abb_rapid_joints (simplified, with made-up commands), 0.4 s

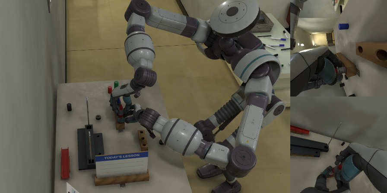R joints 148 19 -112 102 -102 94 -55, 758 2 120, -1 0 -100, 70 -71 0, 22, tips 21 35 153, 34 77 155, 9 78 154. L joints 95 46 -61 107 109 -46 -110, 760 5 71, 65 -55 -53, 64 77 0, 16, tips 21 -41 152, 33 -78 154, 9 -76 154. Torso joints 288. Base. Camera 1307 1384 1384, -35 -70 -62, -91 41 4
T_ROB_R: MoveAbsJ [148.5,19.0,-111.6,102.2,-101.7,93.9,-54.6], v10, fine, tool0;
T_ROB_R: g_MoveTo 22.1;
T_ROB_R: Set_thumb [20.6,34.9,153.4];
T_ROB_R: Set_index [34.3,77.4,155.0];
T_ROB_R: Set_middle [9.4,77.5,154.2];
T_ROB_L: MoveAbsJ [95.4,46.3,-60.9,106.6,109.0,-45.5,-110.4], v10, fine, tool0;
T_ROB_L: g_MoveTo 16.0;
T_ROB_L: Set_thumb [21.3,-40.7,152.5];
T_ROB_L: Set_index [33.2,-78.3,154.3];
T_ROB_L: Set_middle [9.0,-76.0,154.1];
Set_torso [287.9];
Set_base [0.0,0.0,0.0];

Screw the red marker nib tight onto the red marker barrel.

T_ROB_R: MoveAbsJ [147.8,31.5,-110.4,111.4,-113.3,67.3,-96.4], v150, fine, tool0;
T_ROB_R: g_MoveTo 34.4;
T_ROB_R: Set_thumb [21.7,30.6,153.4];
T_ROB_R: Set_index [33.8,85.7,155.0];
T_ROB_R: Set_middle [9.4,85.0,154.3];
T_ROB_L: MoveAbsJ [95.4,46.3,-60.9,106.6,109.0,-45.5,-110.5], v10, fine, tool0;
T_ROB_L: g_MoveTo 1.2;
T_ROB_L: Set_thumb [23.8,-55.1,147.8];
T_ROB_L: Set_index [31.8,-68.4,151.3];
T_ROB_L: Set_middle [8.7,-70.5,151.8];
Set_base [0.0,-0.1,0.0];
